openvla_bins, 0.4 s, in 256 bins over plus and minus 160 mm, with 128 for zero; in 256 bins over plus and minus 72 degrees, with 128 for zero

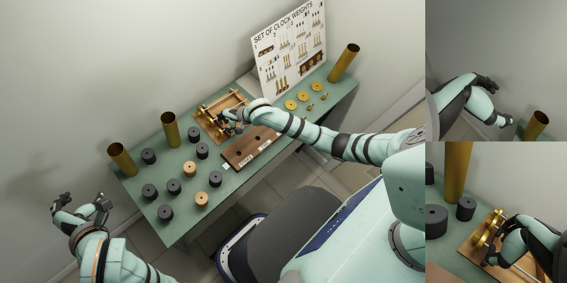R 42 -54 942, -23 58 78, -60 -71 35, 10, tips 14 23 91, 15 55 92, 5 36 62. L -285 123 542, -9 -39 92, 100 -7 6, 58, tips 13 -4 104, 20 -74 106, 6 -74 105. Base. Camera 866, 2 -46 -89

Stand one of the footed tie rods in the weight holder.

125 138 144 128 128 128 34 128 128 128 128 128 128 128 128 128 128 128 128 128 128 128 183 128 128 128 128 128 128 128 128 128 128 128 128
